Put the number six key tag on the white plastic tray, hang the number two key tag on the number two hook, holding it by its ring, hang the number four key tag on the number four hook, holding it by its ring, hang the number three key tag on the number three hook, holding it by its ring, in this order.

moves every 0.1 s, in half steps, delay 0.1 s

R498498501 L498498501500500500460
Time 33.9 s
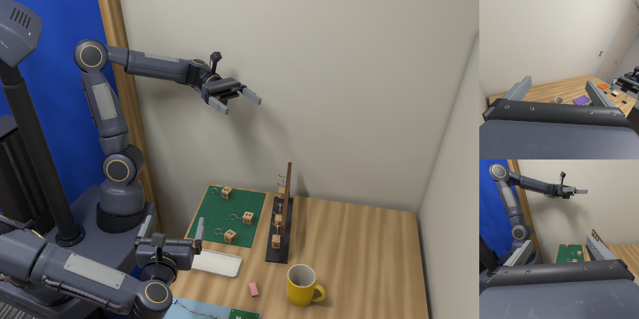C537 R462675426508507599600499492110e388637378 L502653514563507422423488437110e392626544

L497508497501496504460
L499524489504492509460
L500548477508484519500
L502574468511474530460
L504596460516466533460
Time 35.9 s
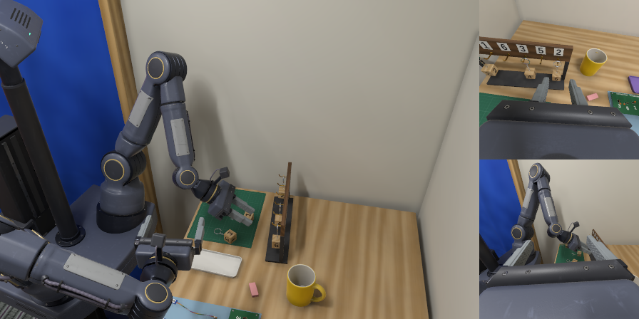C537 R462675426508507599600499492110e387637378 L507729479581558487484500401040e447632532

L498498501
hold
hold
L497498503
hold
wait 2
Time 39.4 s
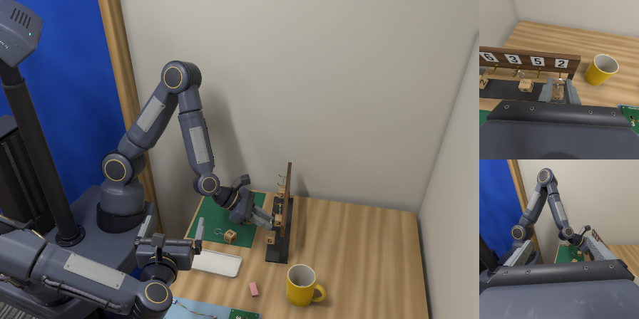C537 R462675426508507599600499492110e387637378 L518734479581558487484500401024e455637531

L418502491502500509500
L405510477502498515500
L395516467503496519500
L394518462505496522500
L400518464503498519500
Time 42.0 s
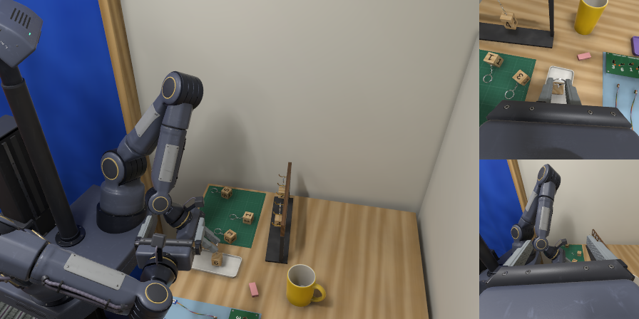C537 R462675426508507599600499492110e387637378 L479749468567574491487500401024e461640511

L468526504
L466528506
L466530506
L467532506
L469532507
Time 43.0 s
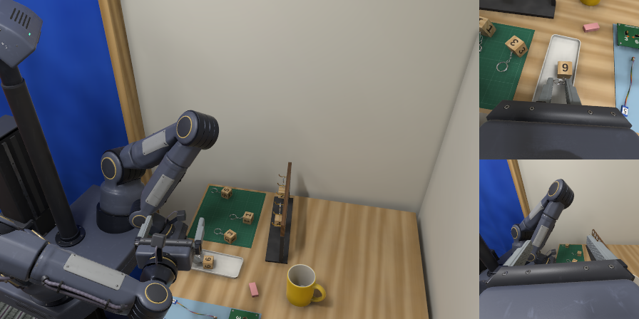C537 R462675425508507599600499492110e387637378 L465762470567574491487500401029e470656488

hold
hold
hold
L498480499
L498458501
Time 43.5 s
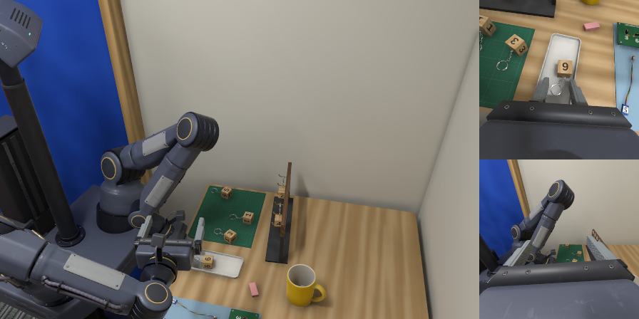C537 R462675425508507599600499492110e387637378 L465761470567574491487500401040e470655489

L502434509
L511426520502498499500
L535436546509498496500
L558458571514496493500
L572474587515496491500
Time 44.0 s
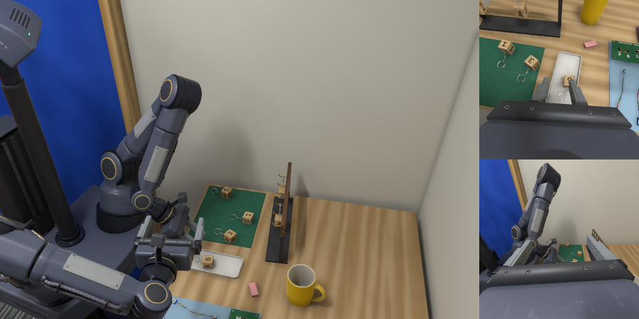C537 R462675426508507599600499492110e387637378 L474745481569572497489507401040e457637513

L574478587515496489500
L576480590515496489500
L576480590515494489500
L576480590517494490500
L574480587518496488500
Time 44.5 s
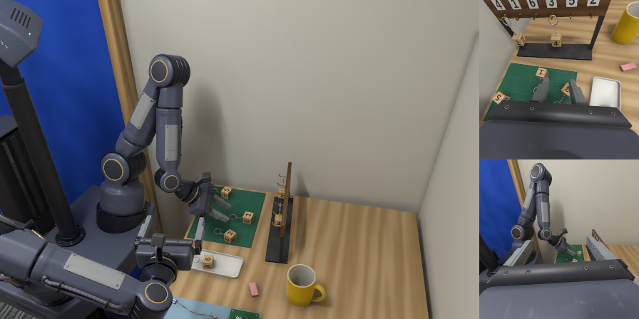C537 R462675426508507599600499492110e387637378 L492741502574566509494521402040e448632532

L576480590518496488500
L574480589515496489500
L573480585515494489500
L574480587515494489500
L573480585515496489500
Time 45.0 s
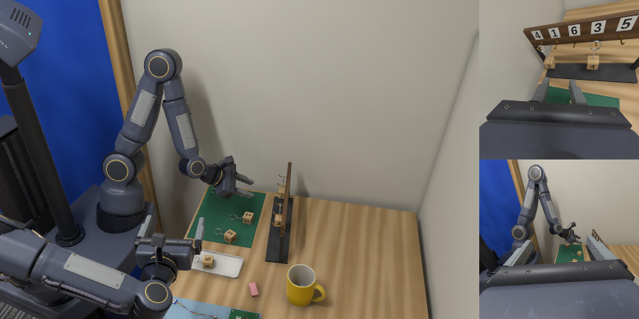C537 R462675426508507599600499492110e387637378 L512736525580557521500535406040e444632539

L571482578515496491500
L557490550510496494500
L542498521505498495500
L523500506
hold
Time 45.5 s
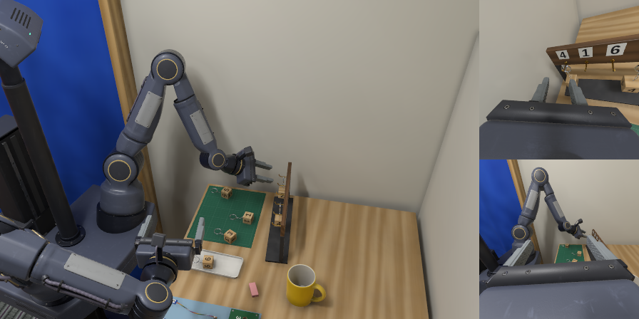C537 R462675426508507599600499492110e387637378 L526734537582551527504543410040e448635540

hold
hold
hold
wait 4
L514506495
L531512493
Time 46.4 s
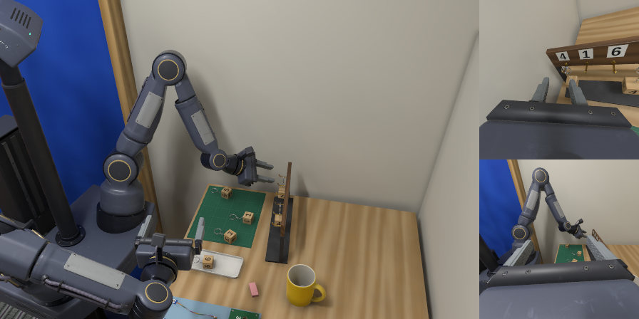C537 R462675426508507599600499492110e387637378 L527735537582551527504542410040e449635540

L537514493
L534512496
L527508499
L520506501
L510504501
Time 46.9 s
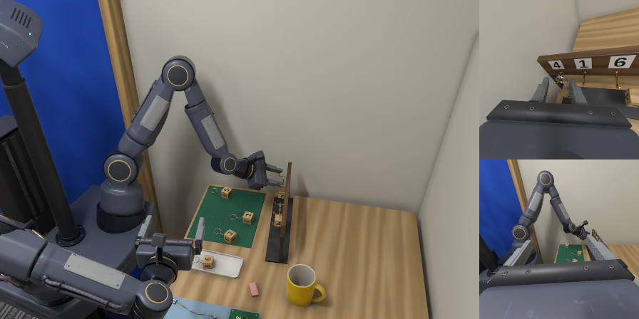C537 R462675426508507599600499492110e387637378 L535738536582551527504542410040e455639539

hold
hold
L498498499500502500460
hold
hold
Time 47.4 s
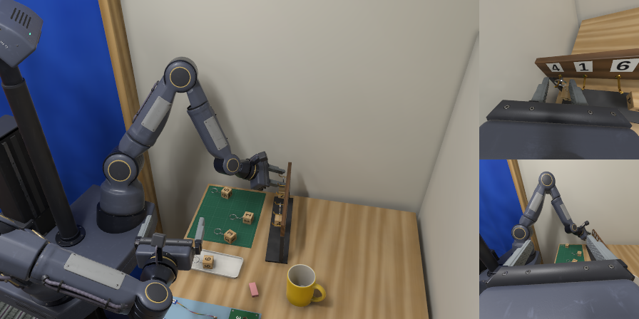C537 R462675426508507599600499492110e387637378 L536738536582551527503543410040e456640539

hold
hold
hold
hold
hold
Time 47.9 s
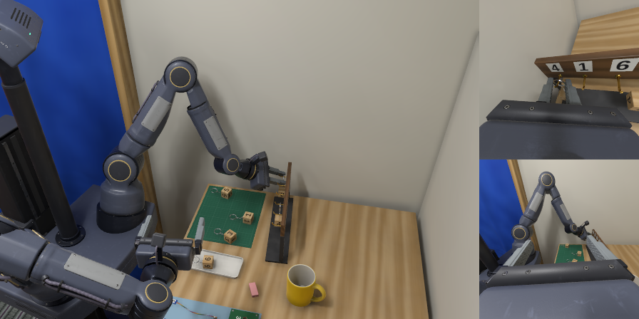C537 R462675426508507599600499492110e387637378 L536738536582551527503542410023e456640539

hold
hold
hold
hold
L490490499
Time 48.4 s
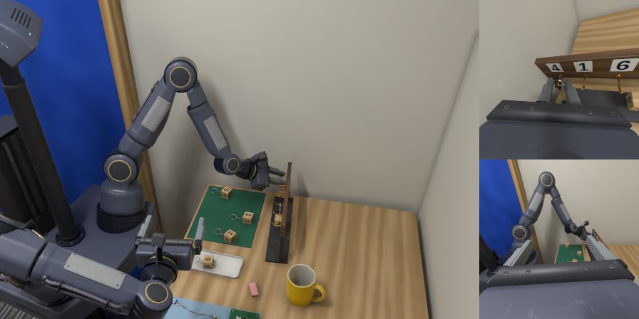C537 R462675426508507599600499492110e387637378 L536738536582551527503542410023e456640539

L482484499
L475482500
L470484503
L459486506
L448488503498500499500
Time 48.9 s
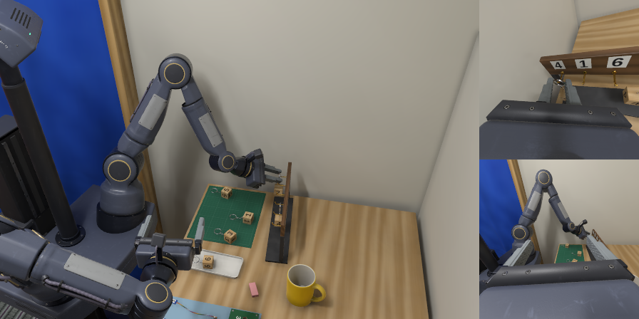C537 R462675426508507599600499492110e387637378 L531735536582551527503542410023e450636540

L444490477492502500500
L450492446487506503500
L463496412481508503500
L472500392477510502500
L477500382475512502500
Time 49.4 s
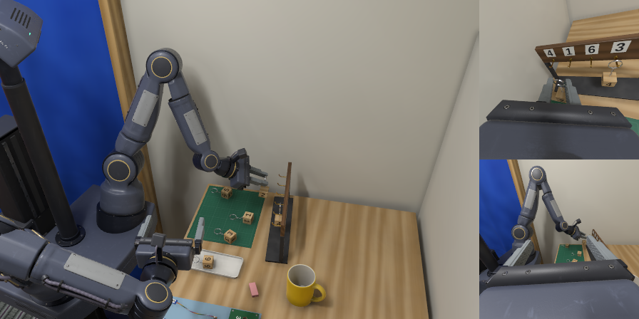C537 R462675426508507599600499492110e387637378 L519733523582554517499532405023e445633539

L477500382472514503500
L475500380472514503500
L477498382474512504500
L480498387477512502500
L488498402479512503500
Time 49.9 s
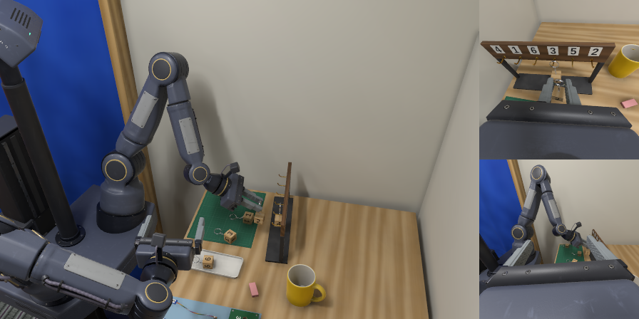C537 R462675426508507599600499492110e387637378 L513734492581558495488509401023e450634533

L507502434485508500500
L523502467492504500500
L520502489
hold
hold
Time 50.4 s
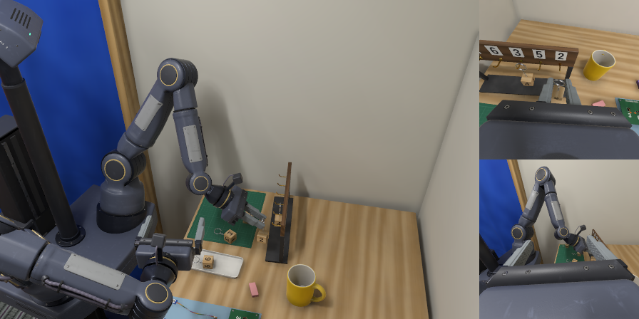C537 R462675426508507599600499492110e387637378 L516734479581558486483500402023e455636530

hold
hold
hold
L499498504
hold
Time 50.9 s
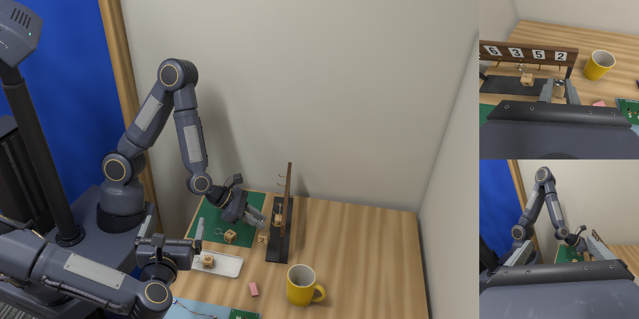C537 R462675426508507599600499492110e387637378 L516734479581557486483500402023e455636530

hold
hold
hold
hold
hold
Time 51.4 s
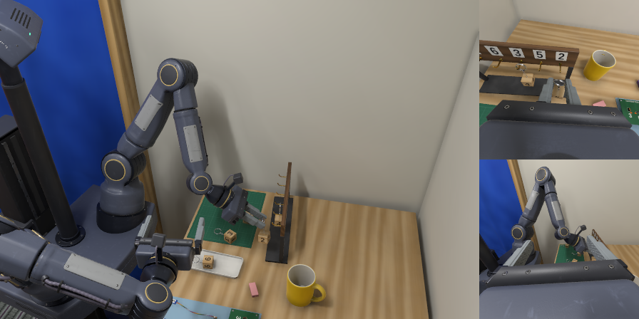C537 R462675426508507599600499492110e387637378 L516734480581557486483500402023e455636531

hold
hold
hold
hold
hold
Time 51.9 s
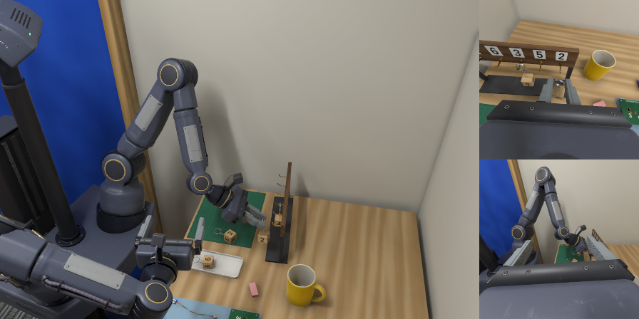C537 R462675426508507599600499492110e387637378 L516734480581557486483500402023e455636531

hold
hold
L511500499
L522500495500498500500
L528504495
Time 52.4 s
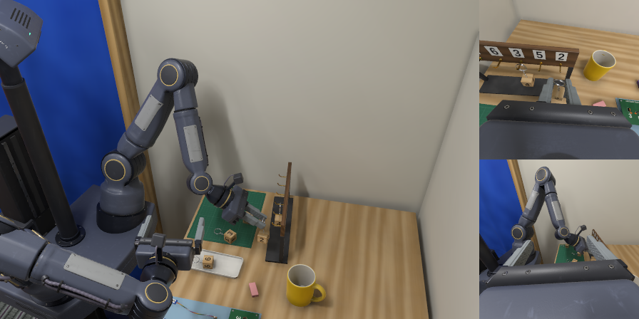C537 R462675426508507599600499492110e387637378 L518734479581557486483500401023e456637530

L526506496
L521510497
L517510496
L513512497
L509510498500500500517
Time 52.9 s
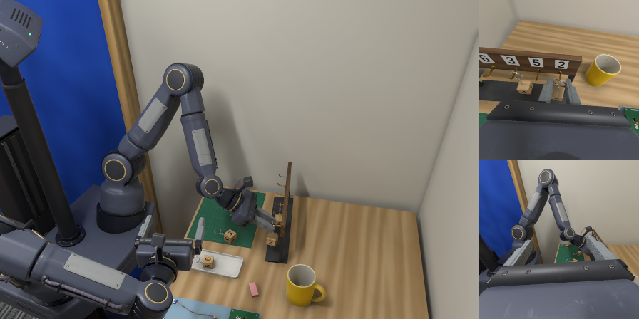C537 R462675426508507599600499492110e387637378 L524737478581558487484500401023e460640529

L504506499
L500502500
hold
hold
hold
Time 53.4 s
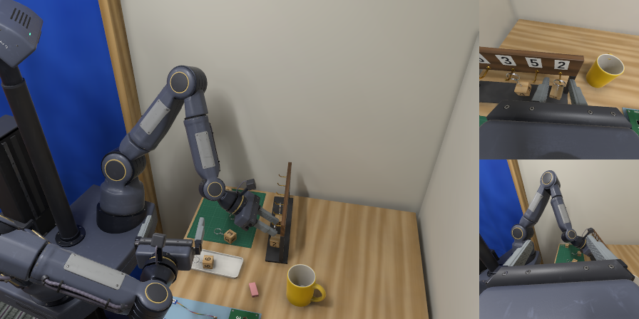C537 R462675426508507599600499492110e387637378 L525738478581558487484500401040e461641528

hold
hold
hold
hold
hold
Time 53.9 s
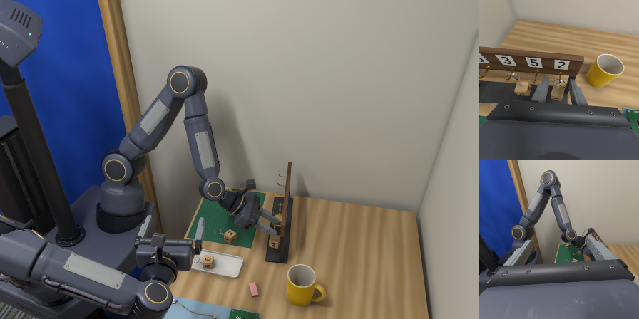C537 R462675426508507599600499492110e387637378 L525738478581558487484500401040e461641528

hold
hold
hold
L483492504
L465488507
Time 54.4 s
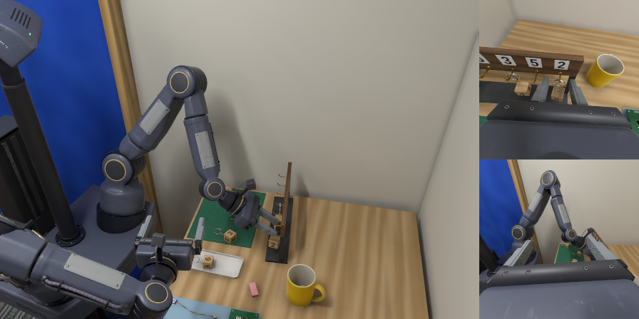C537 R462675426508507599600499492110e387637378 L524738478581558487484500401040e460640529

L449482514
L446482525
L463484554
L489490582
L506494597
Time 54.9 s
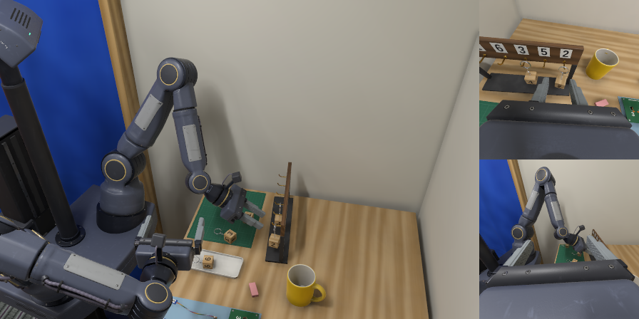C537 R462675426508507599600499492110e387637378 L515734486581557487484500401040e450635536

L514496590
L522500559
L526502527
L518502509
hold
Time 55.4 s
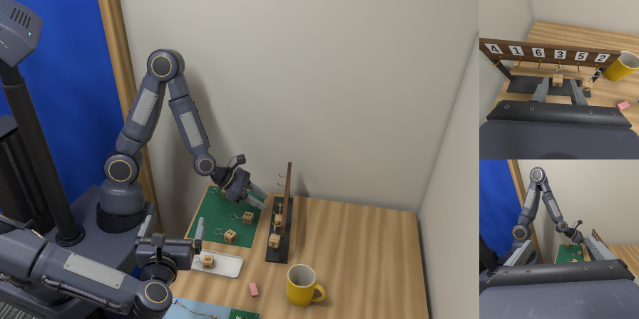C537 R462675426508507599600499492110e387637378 L520734502581558487483500401040e446634542

hold
hold
hold
hold
L516504496
L533512494
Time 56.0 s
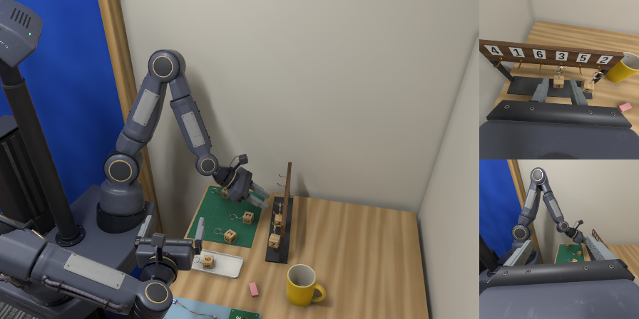C537 R462675426508507599600499492110e387637378 L521735502581558487484500401040e447635542

L537514493
L532514496
L526510496
L521508497
L511504499
